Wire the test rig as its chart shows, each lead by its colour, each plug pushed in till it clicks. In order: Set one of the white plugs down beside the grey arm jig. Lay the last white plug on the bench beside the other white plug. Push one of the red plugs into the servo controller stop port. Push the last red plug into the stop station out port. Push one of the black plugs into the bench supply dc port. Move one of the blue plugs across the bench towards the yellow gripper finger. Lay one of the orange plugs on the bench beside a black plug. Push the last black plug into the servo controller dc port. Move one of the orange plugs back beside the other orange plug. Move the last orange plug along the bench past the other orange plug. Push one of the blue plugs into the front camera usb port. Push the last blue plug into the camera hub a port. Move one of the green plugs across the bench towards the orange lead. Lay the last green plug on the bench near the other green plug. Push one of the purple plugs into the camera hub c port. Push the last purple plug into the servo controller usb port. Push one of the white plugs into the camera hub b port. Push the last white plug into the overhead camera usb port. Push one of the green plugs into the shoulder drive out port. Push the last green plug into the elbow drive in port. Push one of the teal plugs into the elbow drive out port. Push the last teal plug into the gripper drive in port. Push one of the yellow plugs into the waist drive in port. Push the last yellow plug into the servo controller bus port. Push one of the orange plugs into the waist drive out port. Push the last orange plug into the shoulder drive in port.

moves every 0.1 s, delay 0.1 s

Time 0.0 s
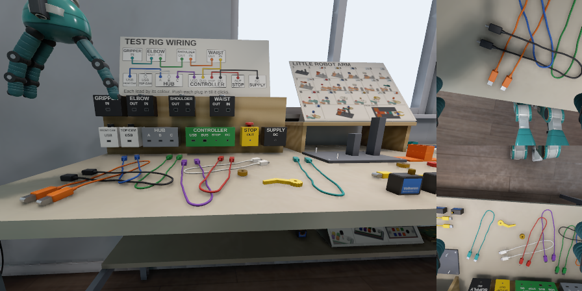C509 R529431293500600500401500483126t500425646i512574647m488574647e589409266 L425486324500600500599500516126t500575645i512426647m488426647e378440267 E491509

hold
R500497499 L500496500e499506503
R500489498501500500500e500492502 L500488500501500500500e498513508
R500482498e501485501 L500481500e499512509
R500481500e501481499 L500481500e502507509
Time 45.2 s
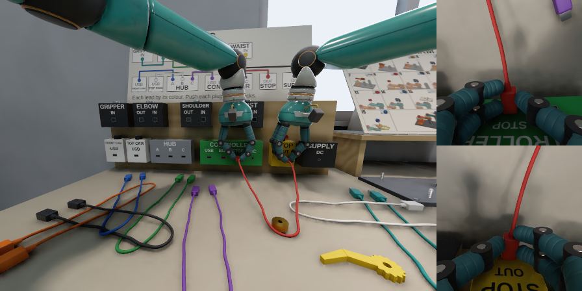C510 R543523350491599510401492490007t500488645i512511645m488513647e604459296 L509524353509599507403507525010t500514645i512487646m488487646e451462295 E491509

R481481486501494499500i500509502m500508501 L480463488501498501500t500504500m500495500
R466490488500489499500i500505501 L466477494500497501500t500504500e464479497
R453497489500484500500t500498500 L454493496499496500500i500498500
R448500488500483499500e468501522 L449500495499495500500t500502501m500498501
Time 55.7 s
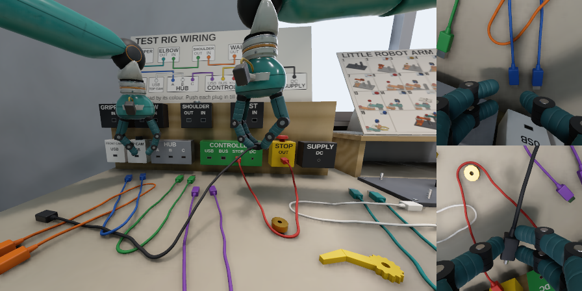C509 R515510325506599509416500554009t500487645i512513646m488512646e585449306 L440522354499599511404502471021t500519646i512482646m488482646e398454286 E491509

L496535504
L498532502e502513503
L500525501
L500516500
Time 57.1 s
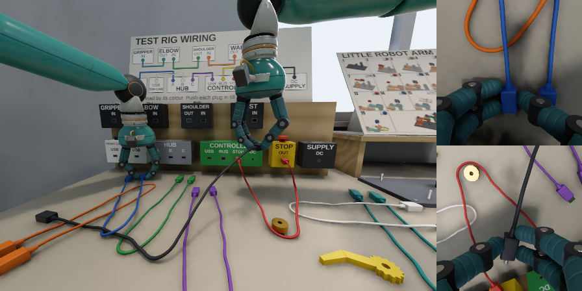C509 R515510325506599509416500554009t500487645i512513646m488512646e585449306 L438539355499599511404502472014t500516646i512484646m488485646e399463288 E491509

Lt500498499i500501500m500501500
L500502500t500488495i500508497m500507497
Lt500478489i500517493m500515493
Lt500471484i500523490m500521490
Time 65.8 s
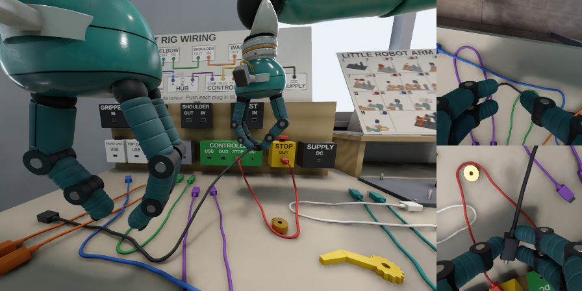C509 R515510325506599509416500554009t500487645i512513646m488512646e585449306 L473518281502599511400502495021t500520646i512481647m488482646e400441282 E491509

L485501503500471500500
L485500503500471500500
L485499503500471500500
L484500504500471500500e492496492
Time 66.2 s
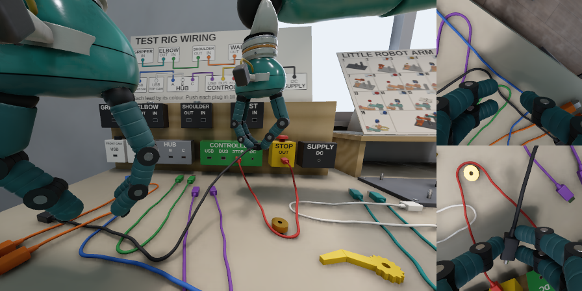C509 R515510325506599509416500554009t500487645i512513646m488512646e585449306 L466518283497599511412502452021t500520646i512481647m488482646e396440280 E491509

L485500504499472500500e492496492
L485500504500472500500e492497492
L485500503500471500500
L485500504500471500500
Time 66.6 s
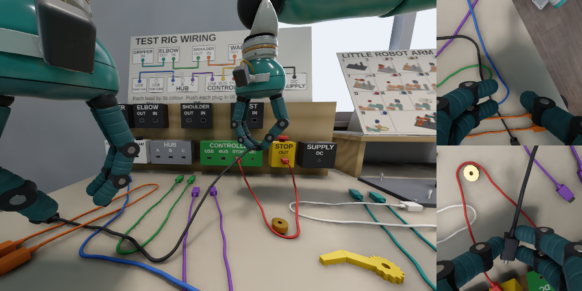C509 R515510325506599509416500554009t500487645i512513646m488512646e585449306 L459518284492599508441502419021t500520646i512481647m488482646e391439276 E491509

L485500504500471500500
L484500504500471500500
L484500503500472501500
L485500503500471501500
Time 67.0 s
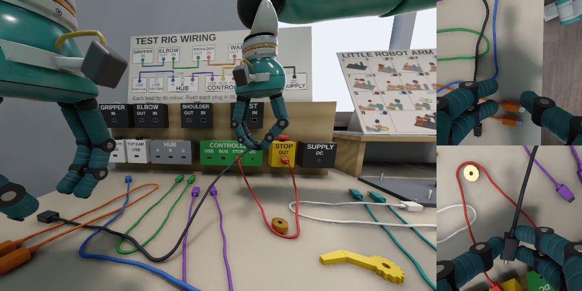C509 R515510325506599509416500554009t500487645i512513646m488512646e585449306 L453518286490599505477502403021t500520646i512481647m488482646e387439272 E491509

L485500504500471500500e491498490
L484500504500471500500e490498489
L485500504500472500500e490501490
L485500504500472500500e489501489
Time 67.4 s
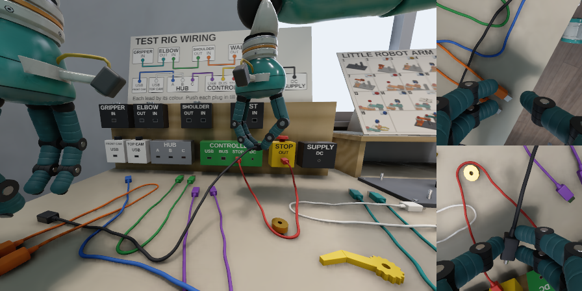C509 R515510325506599509416500554009t500487645i512513646m488512646e585449306 L445518287489599499526502403021t500520646i512481647m488482646e382439268 E491509

L484500504500471500500e490500488
L484499504500471500500
L485500504500472500500
L488500503500477500500
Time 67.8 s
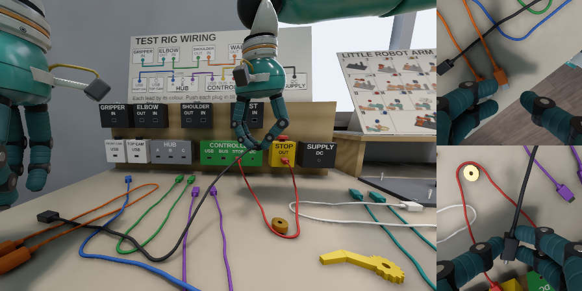C509 R515510325506599509416500554009t500487645i512513646m488512646e585449306 L439518289490599495561502421021t500520646i512481647m488482646e378440263 E491509

L493500501500487500500
hold
hold
L497500501500495500500
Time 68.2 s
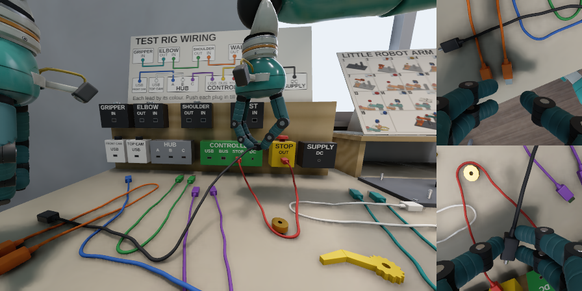C509 R515510325506599509416500554009t500487645i512513646m488512646e585449306 L435518290492599492580502441021t500520646i512481647m488482646e375440260 E491509

L494500502500490500500
L496500501500492500500
hold
L500500500
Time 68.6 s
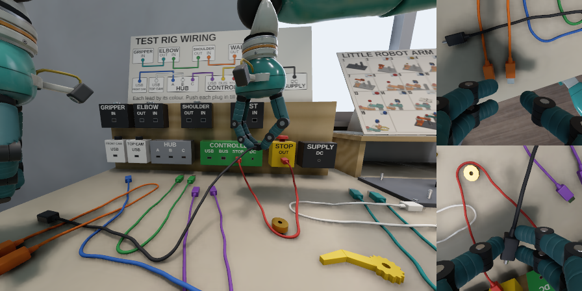C509 R515510325506599509416500554009t500487645i512513646m488512646e585449306 L433518290493599492586502449021t500520646i512481647m488482646e375441259 E491509

hold
L499502500
L499511500500502500500
L500521500500503500500
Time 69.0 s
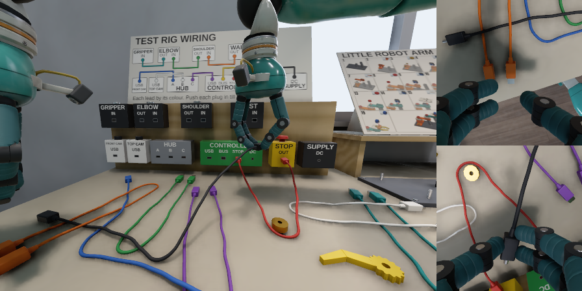C509 R515510325506599509416500554009t500487645i512513646m488512646e585449306 L433518290493599492586502449021t500520646i512481647m488482646e374441259 E491509

L500530499500503500500e501509508
L499535499500503500500e502513510
L499534500500503500500e503515511
L499530501e503514510
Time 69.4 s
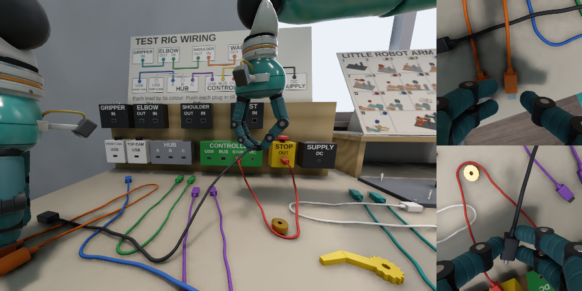C509 R515510325506599509416500554009t500487645i512513646m488512646e585449306 L433532290492599492583502445021t500520646i512481647m488482646e375446262 E491509

L500520500e502508506
L500512499
L500506500
hold
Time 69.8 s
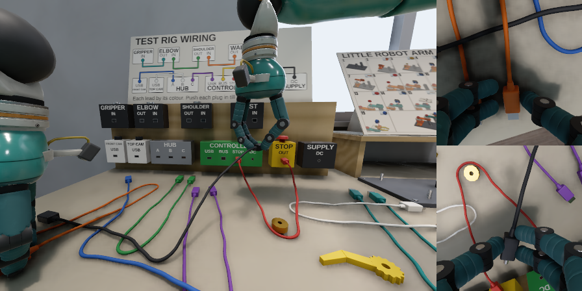C509 R515510325506599509416500554009t500487645i512513646m488512646e585449306 L433539290492599492583502444021t500520645i512481646m488482646e376450265 E491509

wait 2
Lt500496500i500504500m500504500
Lt500495500
Lm500505500
Lt500495500i500504500m500505500
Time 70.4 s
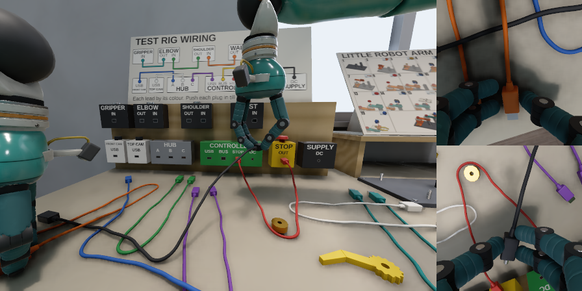C509 R515510325506599509416500554009t500487645i512513646m488512646e585449306 L433539290492599492583502444017t500518645i512482646m488484646e376450265 E491509

Lt500495500i500504500m500505500
Lt500499500m500500499
Li500504501m500499500
Lt500489496i500507498m500509497
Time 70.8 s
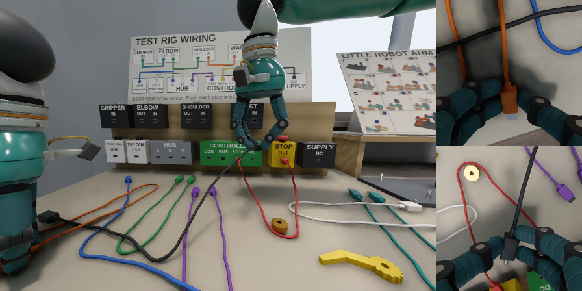C509 R515510325506599509416500554009t500487645i512513646m488512646e585449306 L433539290493599492583502444013t500516646i512484646m488487647e376450265 E491509

Lt500478490i500514494m500518493
Lt500470483i500520490m500524489
L500502499i500520491
L497495501500503500500t500473485
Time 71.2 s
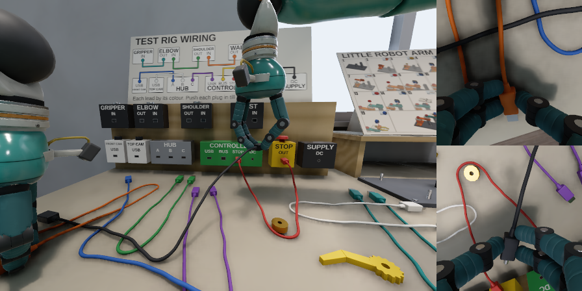C509 R515510325506599509416500554009t500487645i512513646m488512646e585449306 L433539290493599492583502444009t500513645i512487645m488488646e376450266 E491509

L496487503500506500500
L494484506499511500500t500478489i500515494m500519492
L492487508499515500500t500481491i500513495m500517493
L491490508500516500500
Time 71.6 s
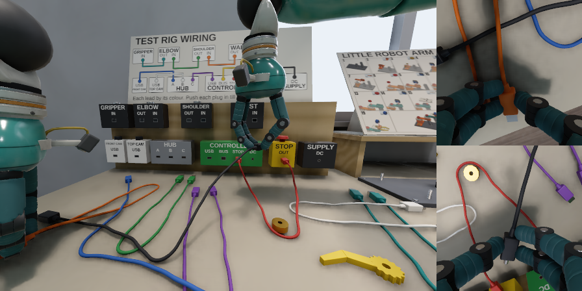C509 R515510325506599509416500554009t500487645i512513646m488512646e585449306 L431535291492599493577502436008t500513644i512487645m488488647e375448263 E491509

L491491509500517500500
L491493510499517500500
L492494510499517500500
L493496511500517500500
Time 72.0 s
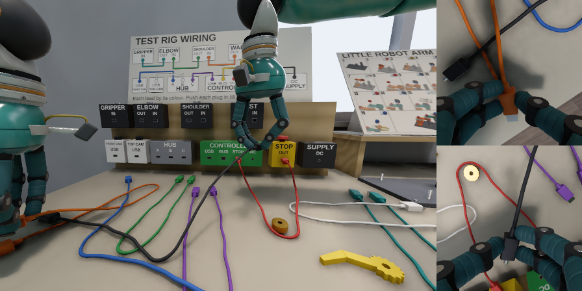C509 R515510325506599509416500554009t500487645i512513646m488512646e585449306 L427531295490599494558501419009t500513645i512487646m488488647e374447261 E491509

L494497512500517500500
L494498512500517500500e502497501
L495499513500517500500
L495500514500517500500
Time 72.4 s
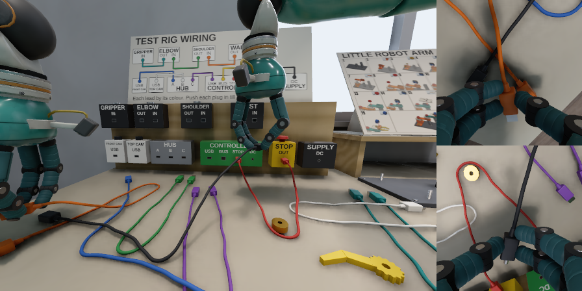C509 R515510325506599509416500554009t500487645i512513646m488512646e585449306 L424530301489599496535500406009t500513645i512487646m488488647e374447261 E491509

L495501513500517500500
L496501514500516500500
L497502514501516500500
L497502514501517500500
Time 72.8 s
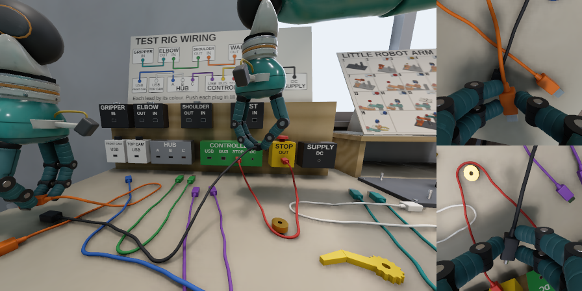C509 R515510325506599509416500554009t500487645i512513646m488512646e585449306 L422530307489599499510500401009t500513645i512487646m488488647e374447262 E491509

L497502514500517500500
L498503514500516500500
L498503513501516500500
L498503513501516500500
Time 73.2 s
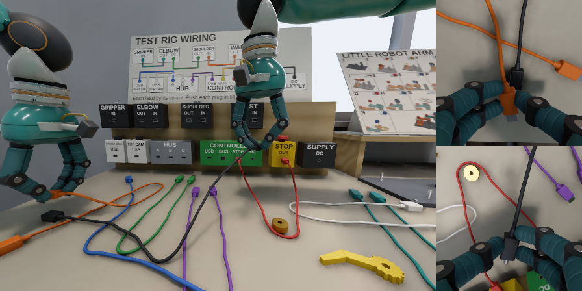C509 R515510325506599509416500554009t500487645i512513646m488512646e585449306 L421531313489599502484500401009t500513645i512487646m488488647e375449264 E491509

L499503513500515500500e505500506
L501504513500515500500
L501504512501515499500
L501504512501515499500
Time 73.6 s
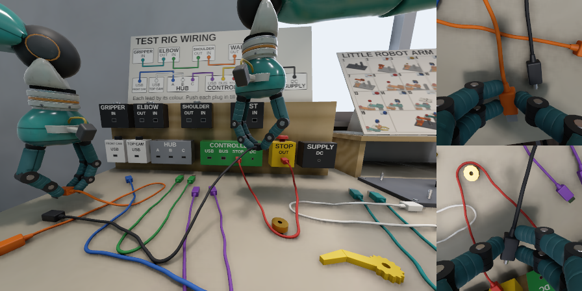C509 R515510325506599509416500554009t500487645i512513646m488512646e585449306 L421532319490599505461500408009t500513645i512487646m488488647e377450266 E491509

L502505512501515500500
L502506511501513500500
L502508510501512500500
L501511508501509500500
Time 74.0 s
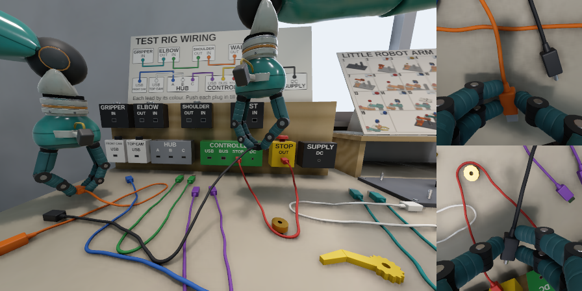C509 R515510325506599509416500554009t500487645i512513646m488512646e585449306 L422535324492599508442502419009t500513645i512487646m488488647e377452268 E491509

L501512504500505500500
L500508501
hold
L500500500
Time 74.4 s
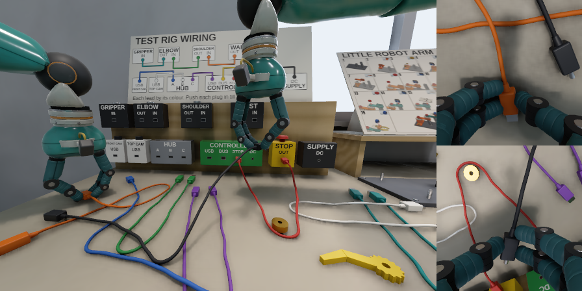C509 R515510325506599509416500554009t500487645i512513646m488512646e585449306 L422539326493599508435502424009t500513645i512487646m488488647e378454270 E491509

hold
Lt500481491m500517493
Lt500487494i500509497m500511495
Lt500498498i500501499m500502498
Lt500506501i500496501m500495500
Lt500507501i500495501m500494500
Lt500506501i500495501m500494500
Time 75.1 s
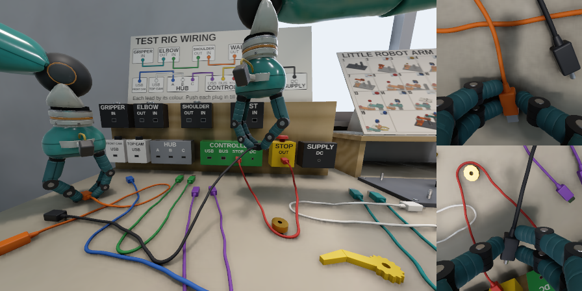C509 R515510325506599509416500554009t500487645i512513646m488512646e585449306 L422539326493599509435502424011t500514645i512486646m488487646e378454270 E491509

hold
Lt500501500i500498500m500499500
Lt500499500
Lt500499500
L500499500i500501500
L500491499
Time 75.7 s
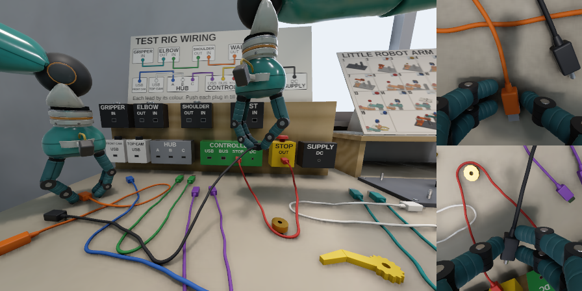C509 R515510325506599509416500554009t500487645i512513646m488512646e585449306 L422539326493599509435502424022t500520646i512481647m488481646e378454270 E491509

L500481498500498500500
L501470494500495500500e498484492
L502462490500492500500e498478489
L501461486500488500500
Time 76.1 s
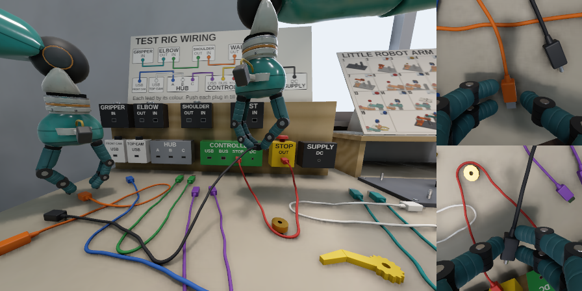C509 R515510325506599509416500554009t500487645i512513646m488512646e585449306 L422531325492599509438502422021t500520646i512482646m488481646e378451268 E491509

L501467483499486500500
L502481483499485500500
L502493483500485500500
L502499483500485500500
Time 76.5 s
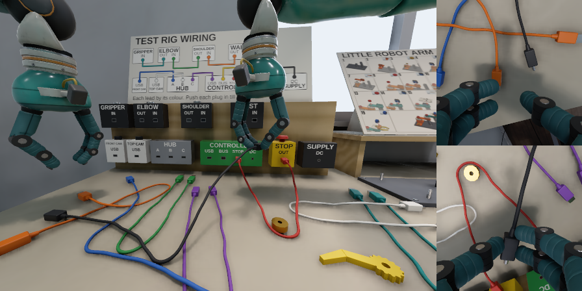C509 R515510325506599509416500554009t500487645i512513646m488512646e585449306 L423517318491599507455502411021t500520646i512482646m488481646e376444263 E491509

L501500483499485500500
L501500487499488500500
L501500491500492500500
hold
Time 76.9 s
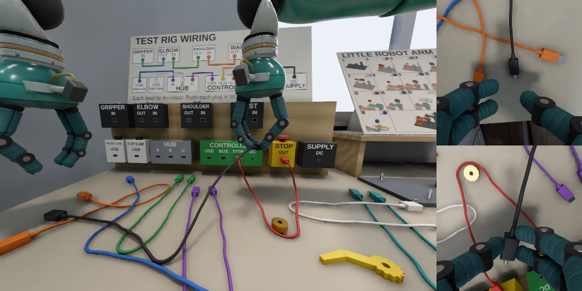C509 R515510325506599509416500554009t500487645i512513646m488512646e585449306 L423517311490599505475502403021t500520646i512482646m488481646e374443260 E491509

hold
hold
L500511500
L500522500500502500500
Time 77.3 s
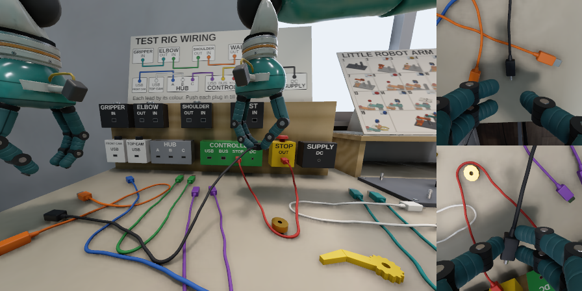C509 R515510325506599509416500554009t500487645i512513646m488512646e585449306 L423517310489599505478502403021t500520646i512482646m488481646e374443260 E491509

L500531501500503500500e501509507
L500536501500503500500e501511508
L500534501e501513508
L500530500500501500500e503513509
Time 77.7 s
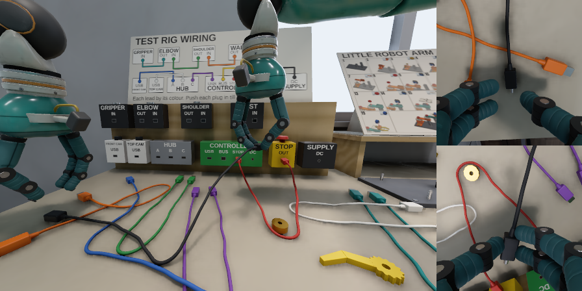C509 R515510325506599510416500554009t500487645i512513646m488512646e585449306 L423530310489599505474502403021t500520646i512482646m488481646e375447263 E491509

L500520500
L500512500
hold
L500502500
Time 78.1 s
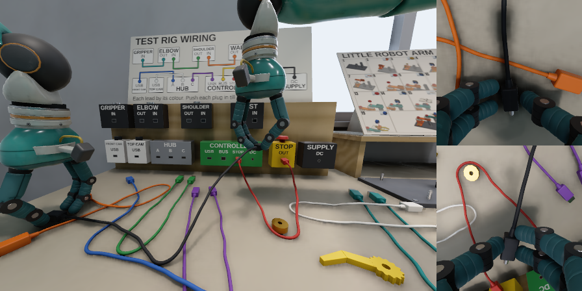C509 R515510325506599509416500554009t500487645i512513646m488512646e585449306 L423539310489599505473502404021t500520645i512482646m488481646e375452265 E491509

Li500499500
hold
Lt500496500i500503500m500504500
Lt500495500
Lm500505500
Lt500495500i500504500m500505500
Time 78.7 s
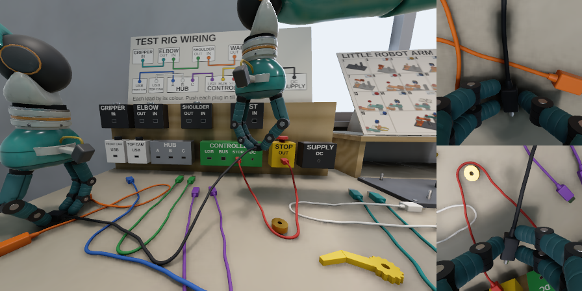C509 R515510325506599509416500554009t500487645i512513646m488512646e585449306 L423539311489599505473502404016t500517646i512484646m488484646e375452265 E491509

Lt500497500i500499500m500505500
Lt500499500i500499500m500501500
Lt500489495i500508497m500507497
Lt500478489i500517493m500515492
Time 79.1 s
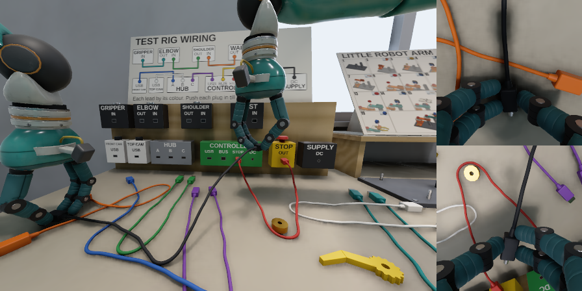C509 R515510325506599509416500554009t500487645i512513646m488512646e585449306 L423539310489599505473502404014t500516646i512483646m488486647e375452265 E491509

R500498500 L500501500t500472484i500523490m500521489
R500488500 L500494500m500521490
R500476500 L500484500i500521491
R500463500 L500469500t500479490i500517494m500517493
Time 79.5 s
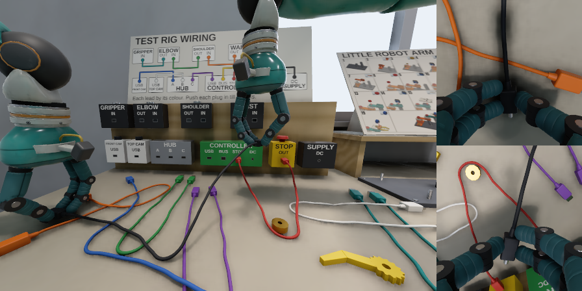C509 R515507325506599509416500554009t500487645i512513646m488512646e585448306 L424538311490599505473502404009t500513644i512485645m488488646e375451265 E491509

R501456500 L501458499t500482492i500515495m500514494
R502462500 L504451500500502500500i500515494e501478490
R503474501500499500500 L507449501500504500500t500481491i500516493m500516493
R506487501500498500500 L510449503500505500500t500481491m500515494
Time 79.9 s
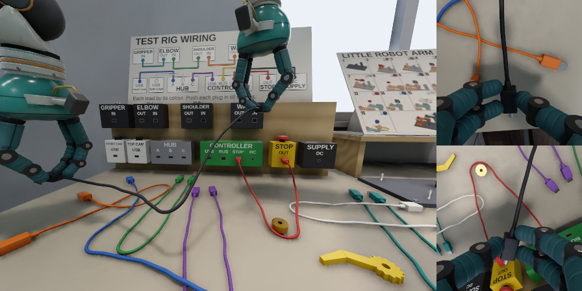C509 R516490325506599510416499554009t500487645i512513646m488512646e585442304 L425519311490599506471503404010t500514645i512485646m488487646e375444261 E491509

R508495501500497500500 L514450504499507500500t500479490i500517493m500517493
R511500501500496500500 L519453506499509500500t500477487i500519491m500519491
R513501501500495500500 L524456507500511500500t500477488i500518492m500518492e517480508
R516500501500494501500 L530465508501514500500t500480490i500516493m500516493
